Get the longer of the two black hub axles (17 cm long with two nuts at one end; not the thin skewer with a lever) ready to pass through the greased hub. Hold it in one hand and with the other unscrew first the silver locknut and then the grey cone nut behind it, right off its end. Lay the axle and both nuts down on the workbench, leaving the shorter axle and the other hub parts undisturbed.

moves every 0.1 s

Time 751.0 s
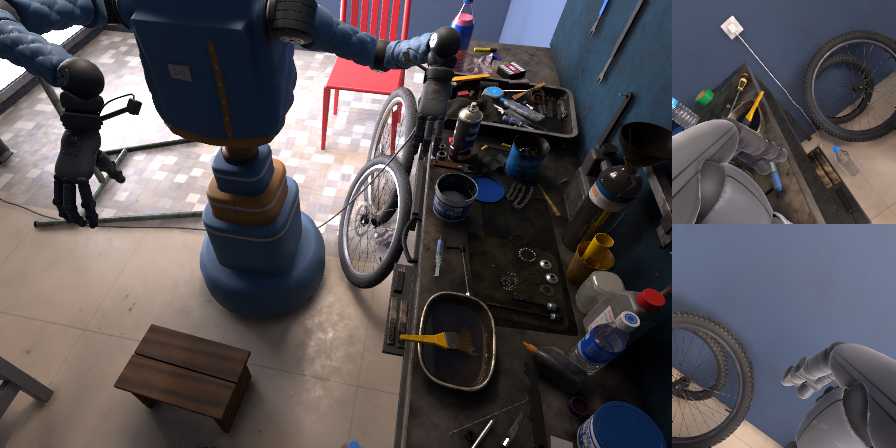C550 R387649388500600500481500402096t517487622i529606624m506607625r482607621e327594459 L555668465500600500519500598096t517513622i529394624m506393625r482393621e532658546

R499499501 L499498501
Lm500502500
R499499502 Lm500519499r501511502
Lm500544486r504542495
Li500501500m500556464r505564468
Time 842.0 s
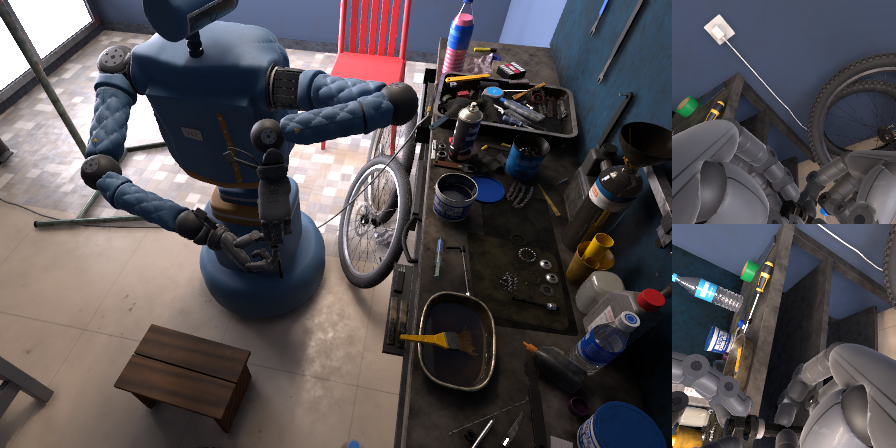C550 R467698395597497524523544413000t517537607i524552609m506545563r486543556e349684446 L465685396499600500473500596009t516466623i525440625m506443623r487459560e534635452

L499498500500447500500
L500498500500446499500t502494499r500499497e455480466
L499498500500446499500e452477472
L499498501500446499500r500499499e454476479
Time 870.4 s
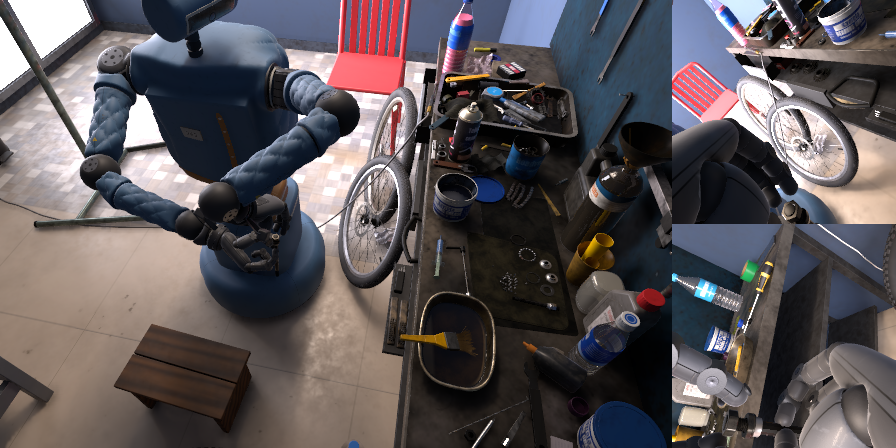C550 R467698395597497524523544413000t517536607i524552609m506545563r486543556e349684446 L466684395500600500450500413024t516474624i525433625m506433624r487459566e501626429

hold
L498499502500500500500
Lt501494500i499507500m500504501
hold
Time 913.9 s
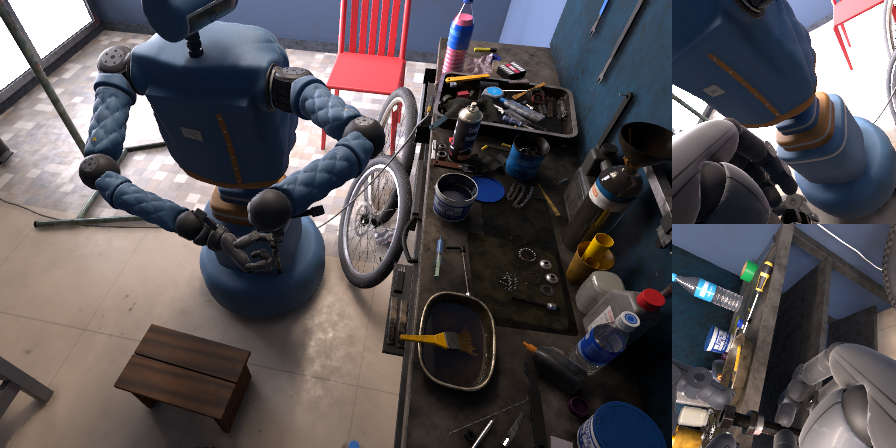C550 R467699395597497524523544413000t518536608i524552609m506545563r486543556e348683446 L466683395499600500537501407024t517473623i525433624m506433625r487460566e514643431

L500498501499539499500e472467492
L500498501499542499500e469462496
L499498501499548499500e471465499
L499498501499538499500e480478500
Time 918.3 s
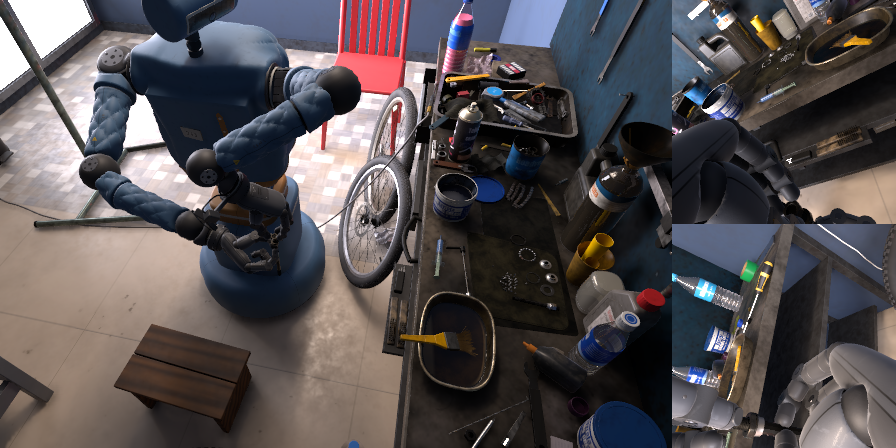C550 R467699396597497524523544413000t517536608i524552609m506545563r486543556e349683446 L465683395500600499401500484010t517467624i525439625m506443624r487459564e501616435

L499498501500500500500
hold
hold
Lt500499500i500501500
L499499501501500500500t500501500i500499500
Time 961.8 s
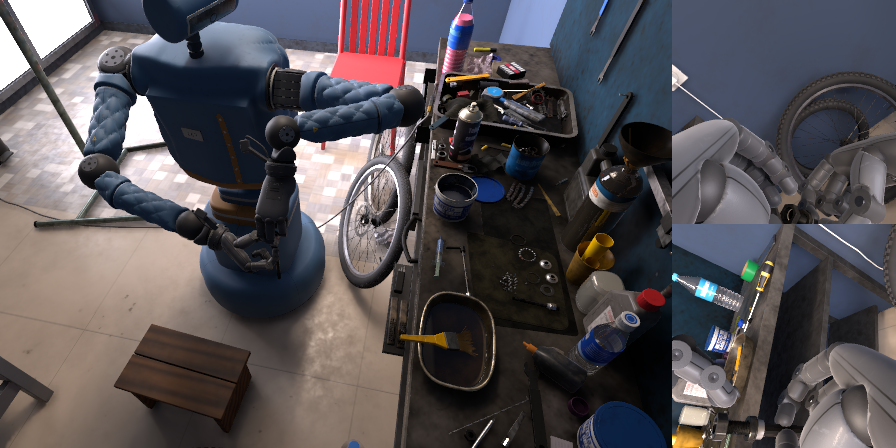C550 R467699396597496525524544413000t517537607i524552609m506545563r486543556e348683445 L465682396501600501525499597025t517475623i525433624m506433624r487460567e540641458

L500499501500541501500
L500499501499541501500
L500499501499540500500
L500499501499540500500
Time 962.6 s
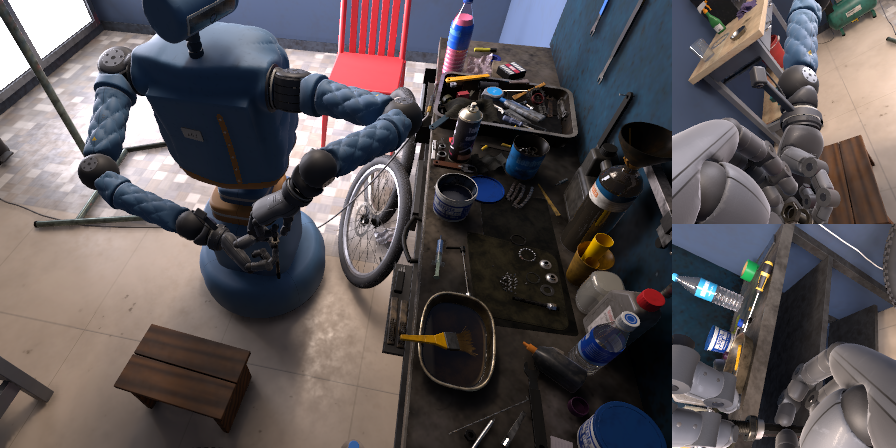C550 R467699396597496525524544413000t517537607i524552609m506545563r486543556e348683445 L466683396500600501600500505024t517474624i525433624m506433624r487460567e537646452

Rt507515494 L499499501499549500500
L499499501499549500500e469496467
L499499501500549500500
L499500501500549500500e463493469
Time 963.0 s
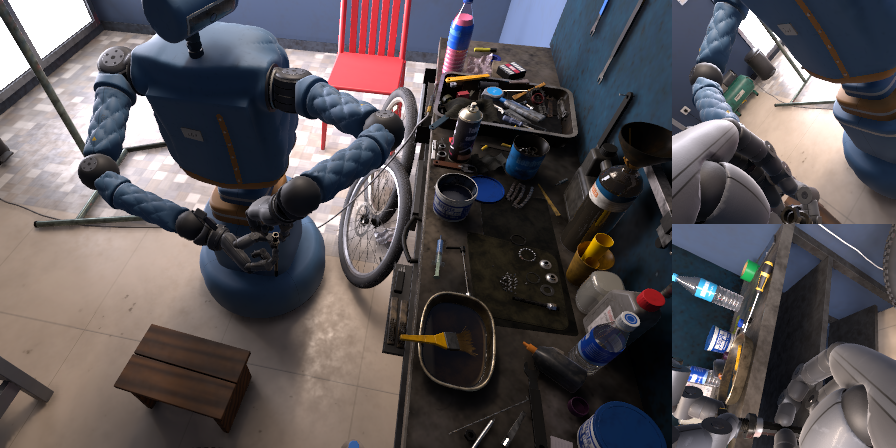C550 R467699396597496525524544413000t518536607i524552609m506545563r486543556e348683445 L466683396499600501576501436024t517474624i525433624m506433624r487460567e524645438

L499500500499550499500
L500499501499549499500e465493477
L499499501500544499500e469480486
L499499501499540500500e471466491
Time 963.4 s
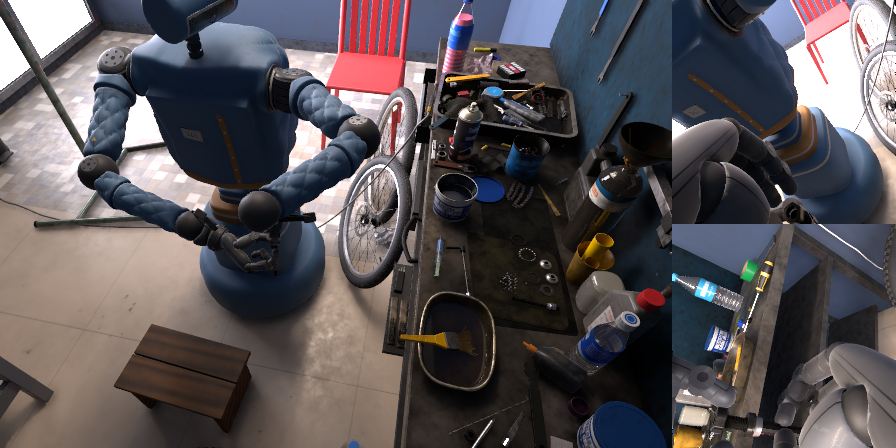C550 R467699396597496525524544413000t518536607i524552609m506545563r486543556e348683445 L466684396500600501514501401024t517474624i525433624m506433624r487460567e511640430

L499498501499541500500e471463497
L499499501499545500500e472468498
L499499501500538500500e480480499
L499499501500519500500
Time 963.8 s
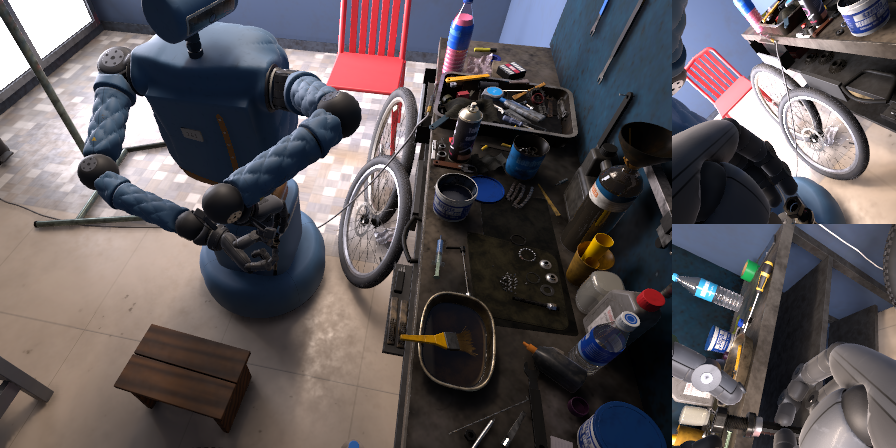C550 R466699396597496525524544413000t518536608i524552609m506545563r486543556e348683445 L465684396500600501454501411024t517474624i525433624m506433624r487460567e501626429

L499499501500505500500
hold
hold
L499497502499500500500t500495500i500504500m500504500
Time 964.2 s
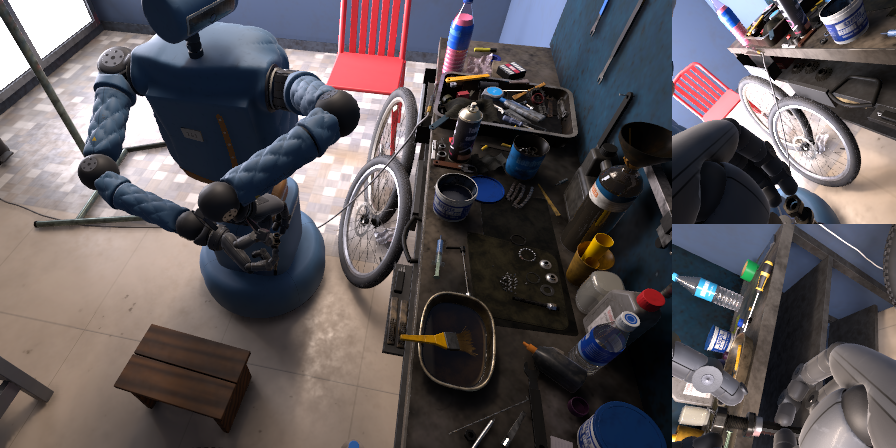C550 R467699396597496525524544413000t518536608i524552609m506545563r486543556e348683445 L465684396500600501450501413024t517474624i525433624m506433624r487460567e501626429

L500497501498500500500
L500497501t500495500i500504500m500504500
L499498502500496500500t500495500i500504500m500505500
L499498502500477500500i500504500e500503498
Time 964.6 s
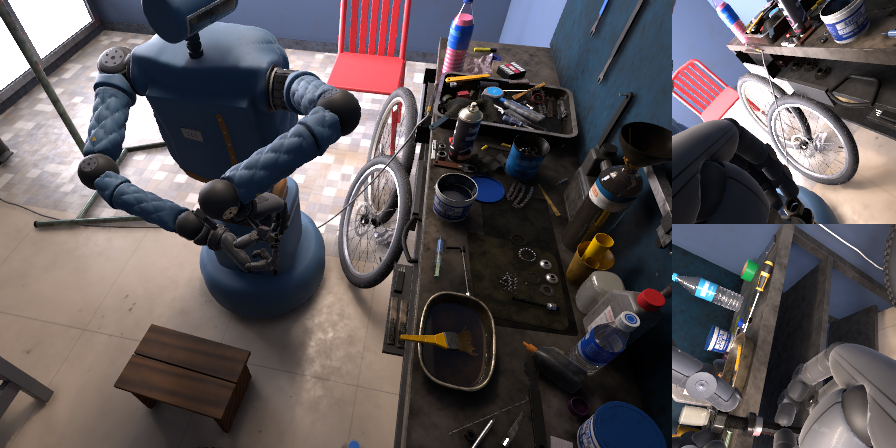C550 R467699396597496525524544413000t518536608i524552609m506545563r486543556e348683445 L465683396500600500452500412014t517468624i525438624m506438624r487460567e501626430

L500499502500456500500t500498499i500501500m500501500e508503502
Rt505515494 L501498502500447500500t501488496i500505498m500504498r500500498
L501498502500446500500t502480492i499509497m500508496r500500497
L500499502500446500500t502480492e535518514
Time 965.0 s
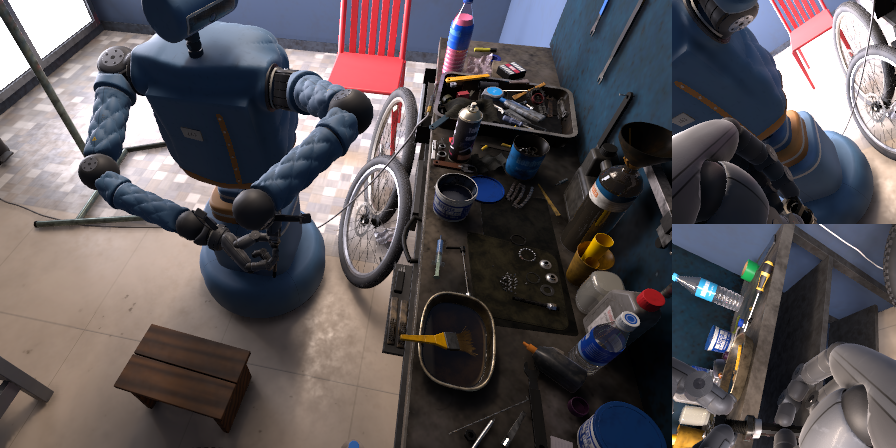C550 R467699396597496525524544413000t518536608i524552609m506545563r486543556e348683445 L466684396500600499514499401009t517465623i525439624m506441623r487460566e509628433

L499498503499446500500t503482493i499511496m500506497r500500497e541522519
L499498503499446501500t504485495i499513495m500502499r500500497
L499497503500446501500t505487496i499514495
L499498503500446501500t505488497i499513496m500500501r500500497
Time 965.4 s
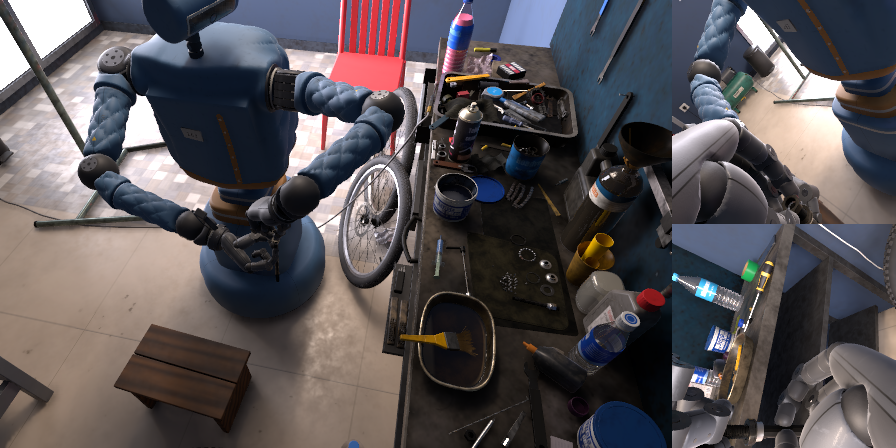C550 R467699396597496525524544413000t517536607i524552609m506545563r486543556e348683445 L466684396501600500588499452002t515462622i525438625m506448620r487460562e527635444

L499498502499447500500t505489496i499512496m500499501e531507534
L499498502499452500500t505490497i499510497m500498501r500500497
L498498503499456501500t504491497i499509497m500498501r500499497
L498499503499459501500t504493498i499508498m500497501
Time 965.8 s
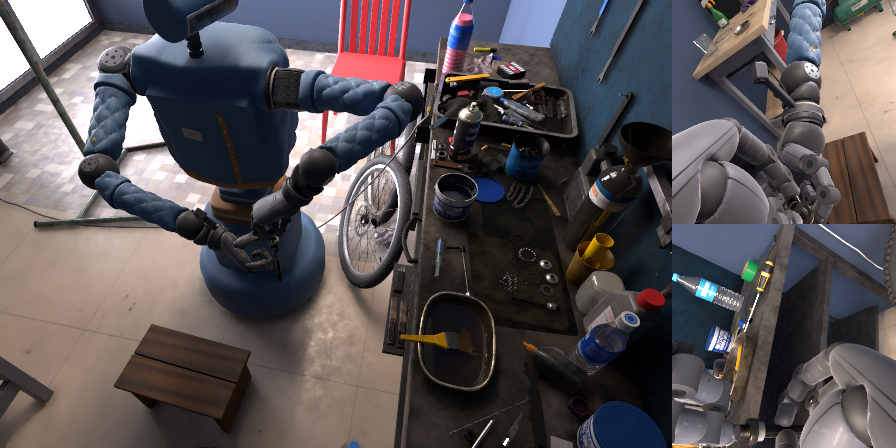C550 R467699396597496525524544413000t517536607i524552609m506545563r486543556e348683445 L466683396501600500599499517004t516463622i525438625m506447621r487459559e539638458

L498498502499462500500t503494498
L498498502500464500500r500499499e505506507
L498498502500464500500
L498499501499463500500r500499499e499503497
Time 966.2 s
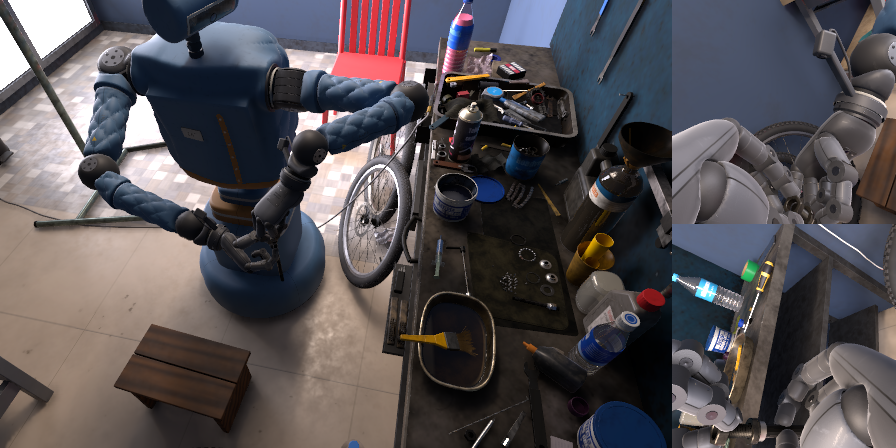C550 R467699396597496525524544413000t516537607i524552609m506545563r486543556e348683445 L465684396500600500568500574007t517464623i525439625m506445622r487458557e542641463

L498498501499463499500t502491498i499509497m500501500
L498498501500461499500t503490497e491496484
L498498501499459499500
L498499501499457499500t503490497
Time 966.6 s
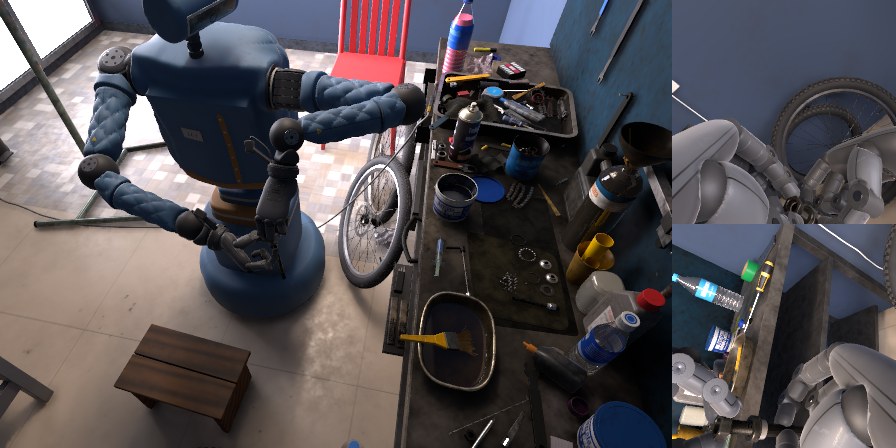C550 R466699396597496524524544413000t516537607i524552609m506545563r486543556e348683445 L465684396500600500514500599006t517464623i525439625m506445622r486457556e539639458

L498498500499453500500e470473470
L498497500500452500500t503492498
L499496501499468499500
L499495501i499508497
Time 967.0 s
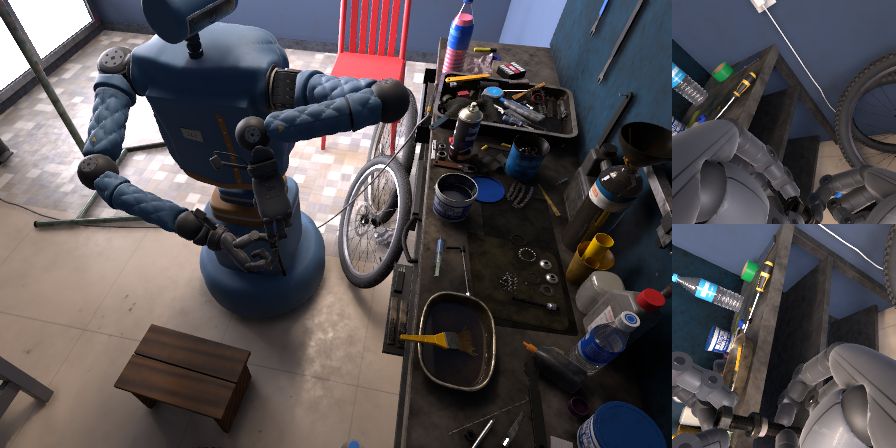C550 R466699396597496524524544413000t517537607i524552609m506545563r486543556e348683445 L465683396499600499454500589006t517465623i525439625m506445622r486457556e528630447

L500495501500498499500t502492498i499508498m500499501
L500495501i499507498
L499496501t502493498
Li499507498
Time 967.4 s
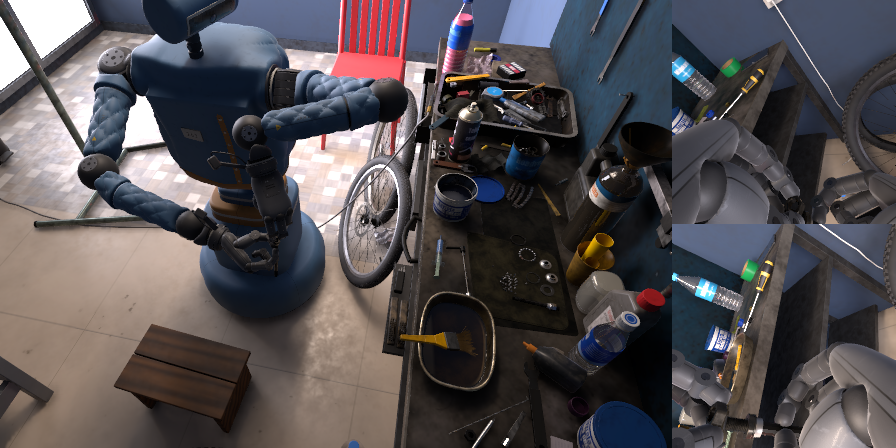C550 R467699396597496525524544413000t518536607i524552609m506545563r486543556e348683445 L465682396500600499452500588007t517465623i525439625m506445623r486457556e527629446

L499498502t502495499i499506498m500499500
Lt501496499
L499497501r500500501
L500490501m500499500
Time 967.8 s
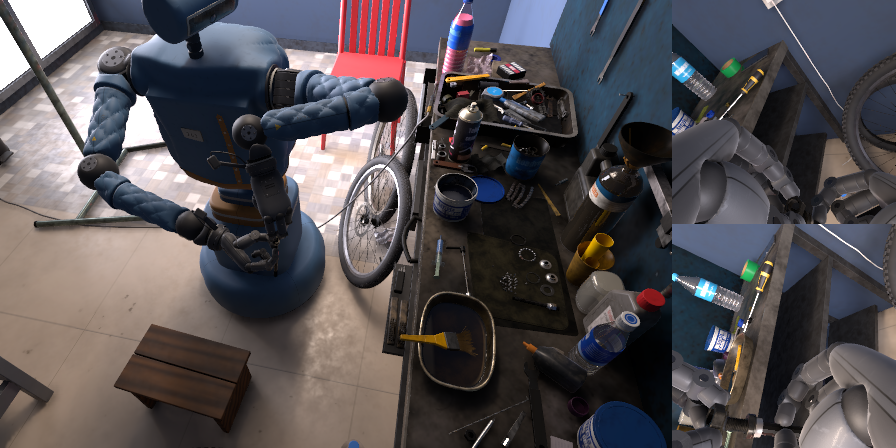C550 R467699396597496525524544413000t518536607i524552609m506545563r486543556e348683445 L465682396500600499453501588008t517466623i525439625m506444623r486457556e527629446

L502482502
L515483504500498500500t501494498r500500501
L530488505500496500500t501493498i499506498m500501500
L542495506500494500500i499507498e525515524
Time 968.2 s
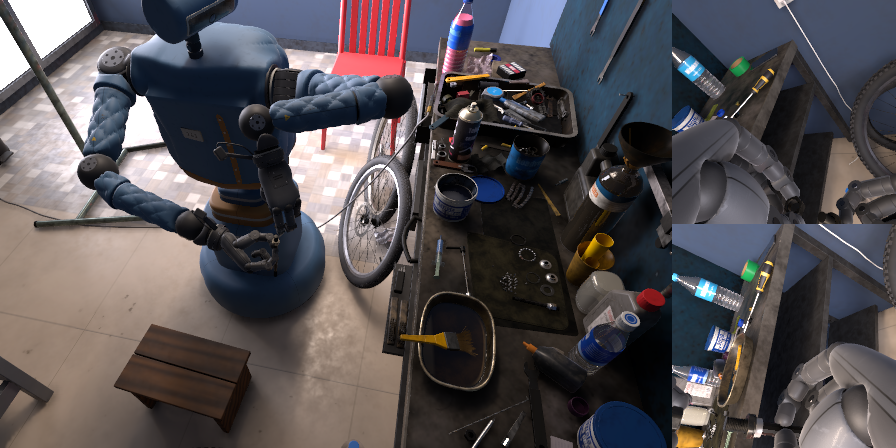C550 R467699396597496525524544413000t518536607i524552609m506545563r486543556e348683445 L472676397500600499450500587008t517465623i525439625m506443623r486457557e532630451

L549500506500493499500t502492498r500500499e527520528
L551503507500493499500m500501500
L551504507500493500500
L551504507500492500500t502494499
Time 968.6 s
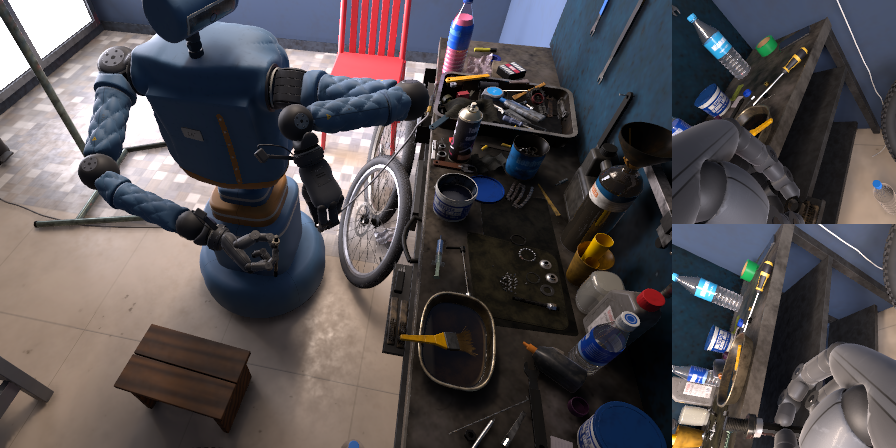C550 R467699396597496524524544413000t518536607i524552609m506545563r486543556e348683445 L494677399500600500441500581007t517465623i525439625m506445623r486457557e544642465

L552503507500492499500i499507498
L551503507500493499500t502495499i499506498m500499500
L551503507500493499500t501496499r500500501
L551503507500493499500t501497499i500504499m500498501
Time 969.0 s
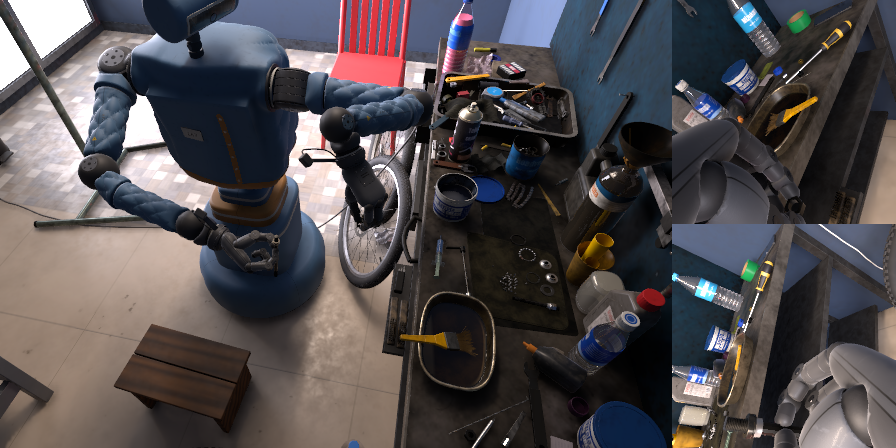C550 R467699396597496525524544413000t518536607i524552609m506545563r486543556e348683445 L515679402500600500433500574007t517466624i525439625m506444623r486457557e549656478

L551503507500492500500t500497499m500498501r500501503
L551504507500492500500
L551504507500493499500r500501503
L551503506499493499500t501496499e500515514
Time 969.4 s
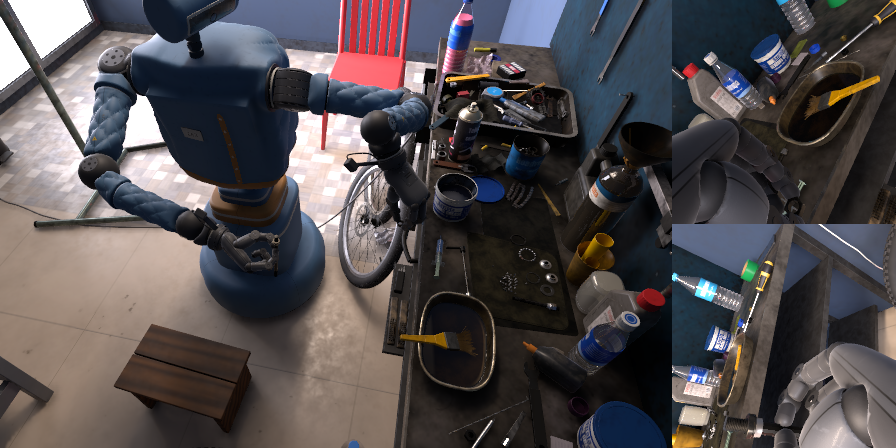C550 R467699396597496525524544413000t518536607i524552609m506545563r486543556e348683445 L541682405500600500424500565009t517466624i525439625m506442624r487458560e551664488

L551503507500493499500e500513512
L551503507500493499500e500508509
L551503507500492499500e500505507
L551503507499492499500e500503504
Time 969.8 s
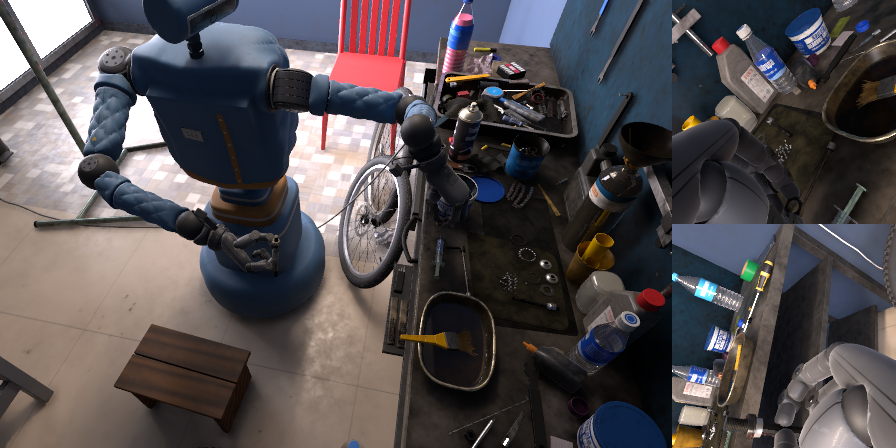C550 R467699396597496524524544413000t518536607i524552609m506545563r486543556e348683445 L564684408500600501417500556009t517466624i525439625m506442624r487459561e551669493

L551503506499493500500t501495499r500500499e500500501
L550507506500493500500e500499498
L549511505500493499500i500505499e500498496
L544518502500494499500e500497495
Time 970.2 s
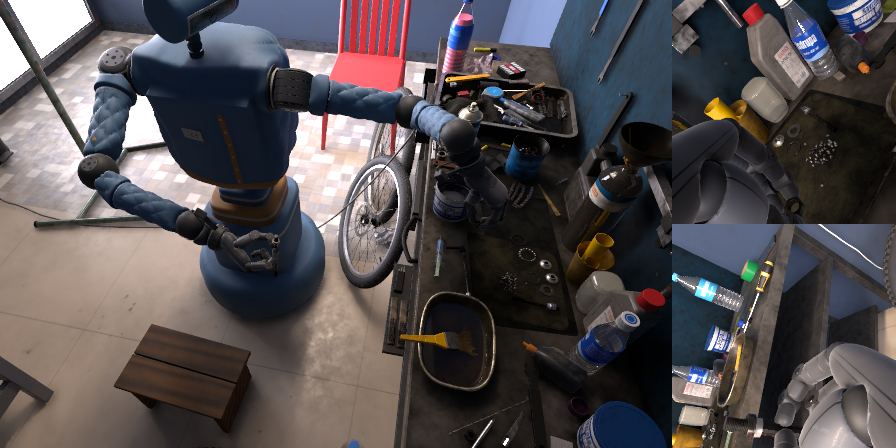C550 R467699396597496525524544413000t518536607i524552609m506545563r486543556e348683445 L587688410499600501412499547009t517466624i525439625m506442624r487459560e551669493

L538524499499496499500e500497495
L530528497499497499500t501497499i500504499r500500501e500497494
L523529496499498499500t501498499i500503499
L516528495m500499500r500500502
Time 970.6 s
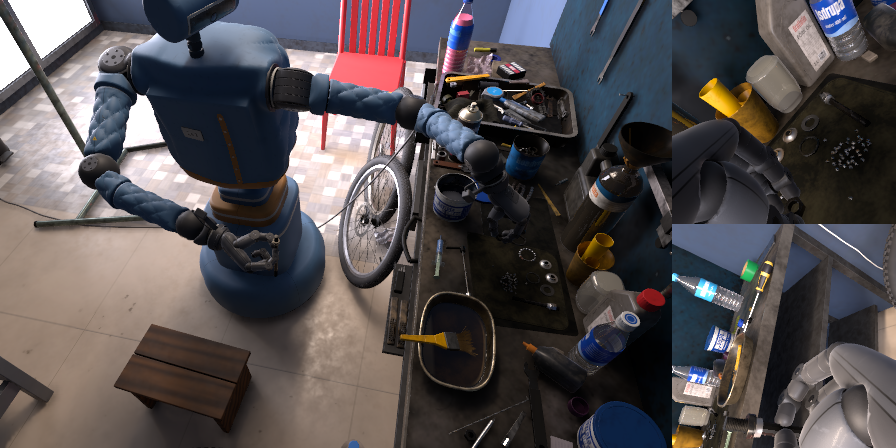C550 R467699396597496524524544413000t518536607i524552609m506545563r486543556e348683445 L601699409500600501410499543009t517466624i525439625m506442624r487459560e551668492

L510526495499499499500
L507521495t501495499i500504499m500501500
L505517496t501492498i500505498m500502499r500500499
L503513498t501491498i500506498m500503499r500500497
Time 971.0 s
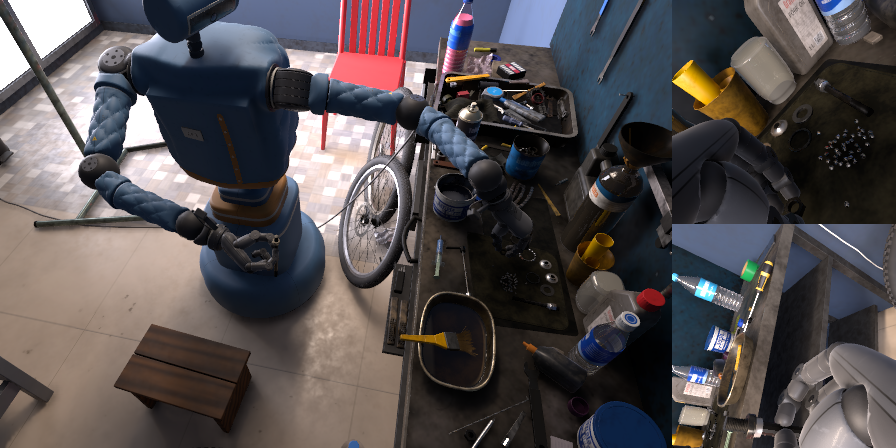C550 R467699396597496525524544413000t518536607i524552609m506545563r486543556e348683445 L606712407500600500409500542009t517466623i525439625m506443624r487459562e551667489

L502509499t501492498
L500503500t502493498r500499497
Lt502494498
Lt502495499i499505498m500499500
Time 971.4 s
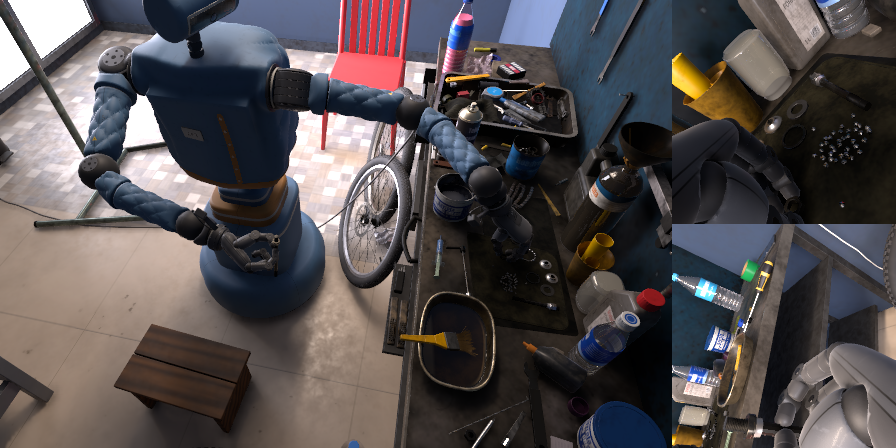C550 R467699396597496525524544413000t518536607i524552609m506545563r486543556e348683445 L607715406501600500409501542007t516465623i525439625m506445623r487458558e551666489

hold
Lt501496499i500504499
Lt500498499i500502500m500501500
Lt500500499i500499500m500501500
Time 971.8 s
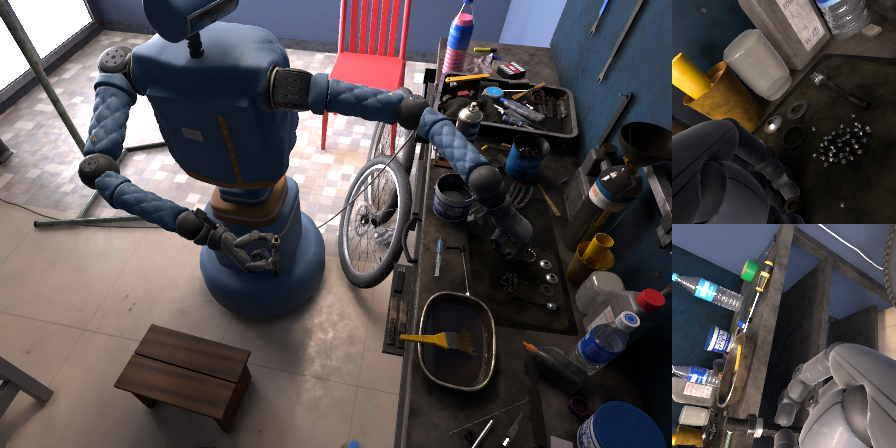C550 R467699396597496525524544413000t518536607i524552609m506545563r486543556e348683445 L607715406501600500409501542008t517465623i525438625m506444623r487458558e551666489

Lt500501500i500499500m500499500
Lt500502500i500498500m500498500
Lt500503500i500498500m500496500
Lt500505500i500495500m500493500r500500501
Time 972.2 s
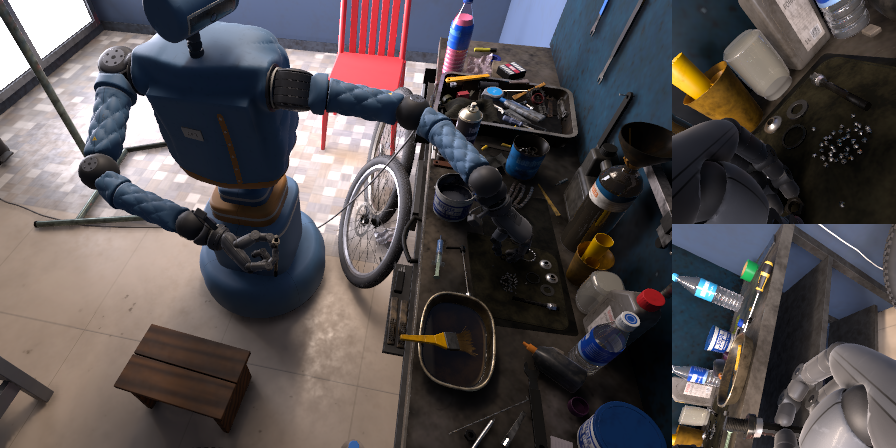C550 R467699396597496525524544413000t518536607i524552609m506545563r486543556e348683445 L607715406501600500409501542012t516467623i525436625m506442623r487458558e551666489

Lt500505500i500497500m500493501r500501505
Lm500494501
Lm500496501r500501505
Lr500501505
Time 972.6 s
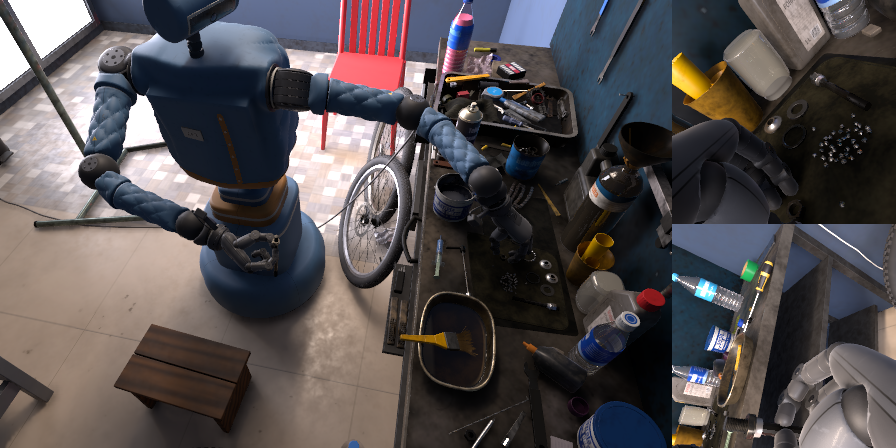C550 R467699396597496525524544413000t518536607i524552609m506545563r486543556e348683445 L607715406501600500409501542021t516472623i525433625m506435624r487459563e551666489

hold
hold
L499493501
L499486502
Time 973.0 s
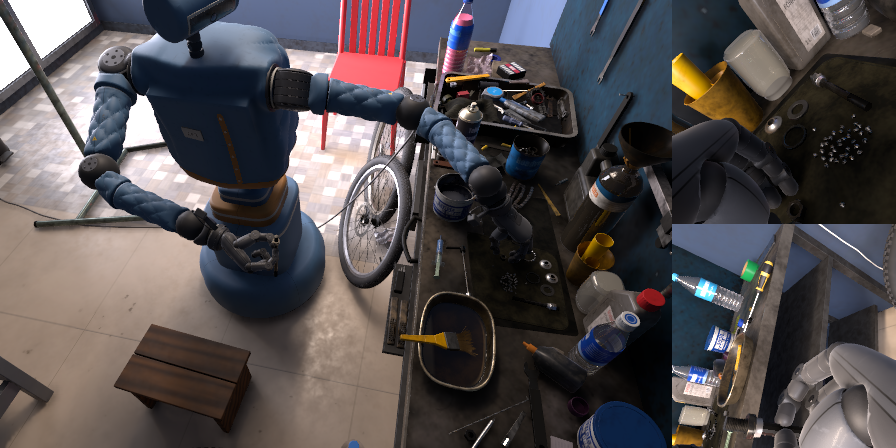C550 R467699396597496525524544413000t518536607i524552609m506545563r486543556e348683445 L607714406501600500409501542022t516472623i525433625m506434624r487460566e551666489

L498479502
L496475503
L492470506e500502501
L488467509e500505502
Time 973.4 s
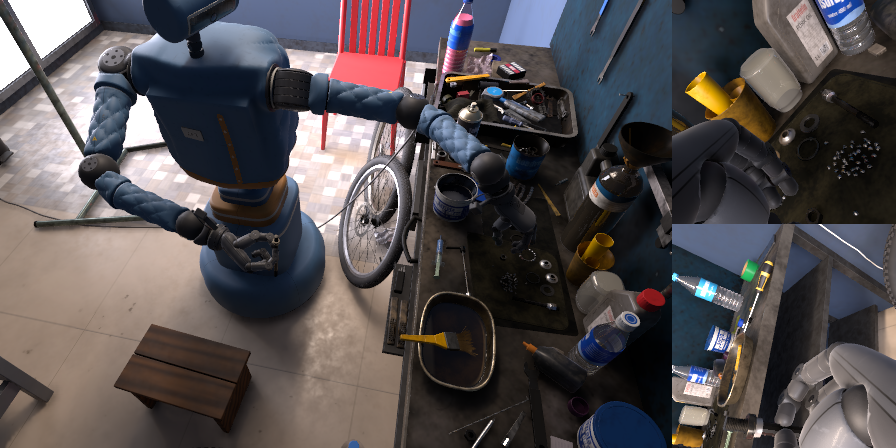C550 R467699396597496525524544413000t518536607i524552609m506545563r486543556e348683445 L606704407501600500409501542022t516472623i525433625m506434624r487460566e551667490

L486469510
L487474509
L492484506
hold
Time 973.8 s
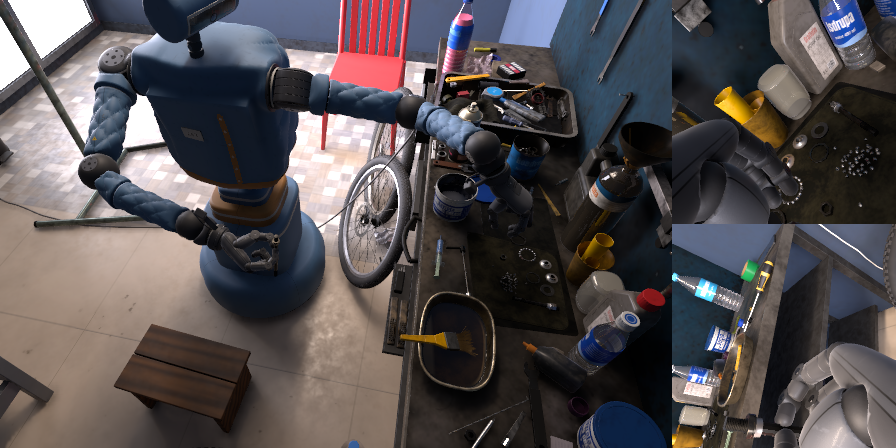C550 R467699396597496525524544413000t518536607i524552609m506545563r486543556e348683445 L601693410501600500409501542022t516472623i525433625m506434624r487460566e551668492

hold
hold
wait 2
Rt505514495
hold
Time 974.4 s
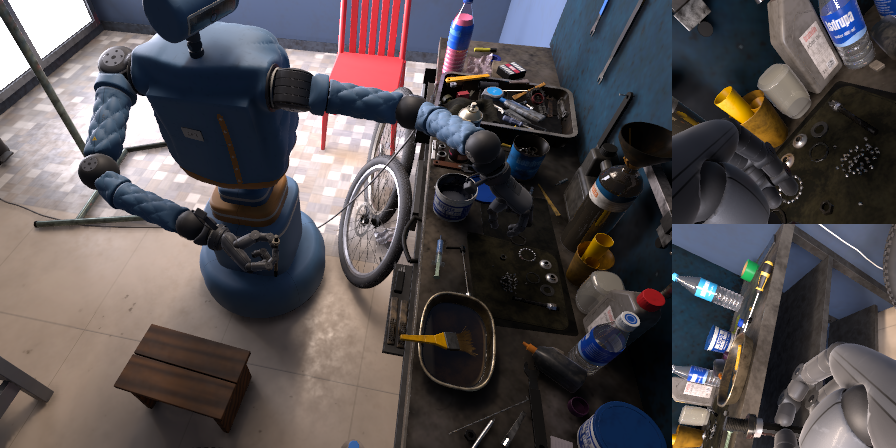C550 R467699396597496525524544413000t518536607i524552609m506545563r486543556e348683445 L601693410501600500409501542022t516472623i525433625m506434624r487460566e551668492

hold
L485494499500505500500t500503500i500498499m500497500
L469489498500510500500
L458486498500513500500i500498500
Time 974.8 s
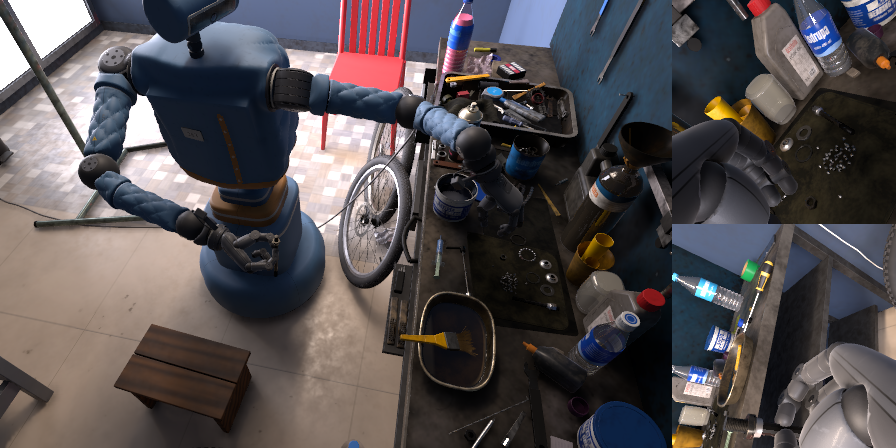C550 R467699396597496525524544413000t518536608i524552609m506545563r486543556e348683445 L594692409501600500413501548026t516474623i525432624m506432624r487460566e551669493

L452485497500515500500e499507504
L448485496500516501500e499506501
L447484496500517501500e500500499
L447484496501517501500e500499496
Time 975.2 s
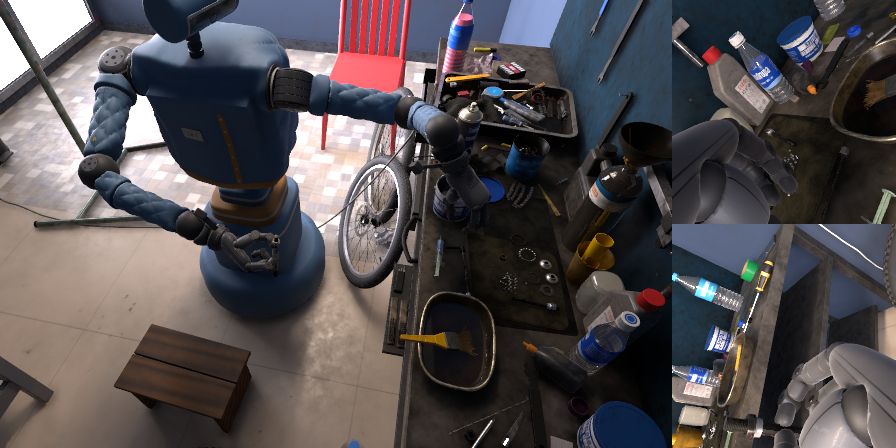C550 R467699396597496525524544413000t518536608i524552609m506545563r486543556e348683445 L573686407501600500427501568028t516475623i526431625m506431624r487460566e550671495

L446484496500517501500
L446484496500517501500
L446485496500517501500
L446486496500517500500
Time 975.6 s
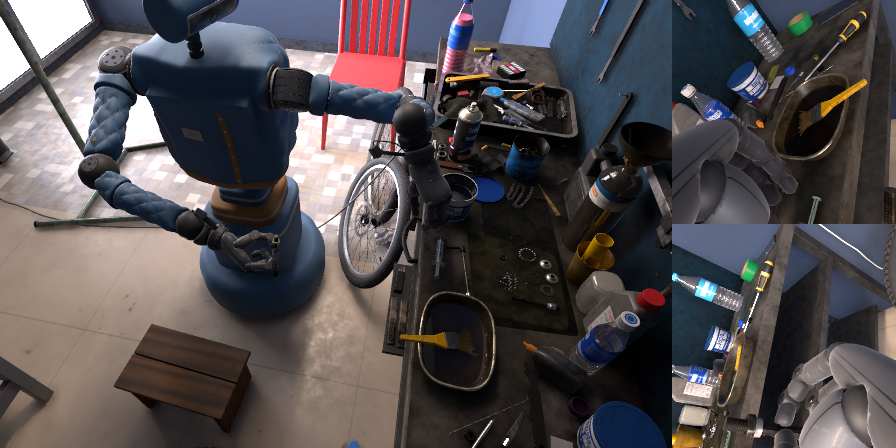C550 R467699396597496525524544413000t518536608i524552609m506545563r486543556e348683445 L546679405500600500449500586028t516475623i526431625m506431624r487460566e551669493

L446489496500517500500
L445490496500517501500
L445491496500517501500
L445492496500518501500
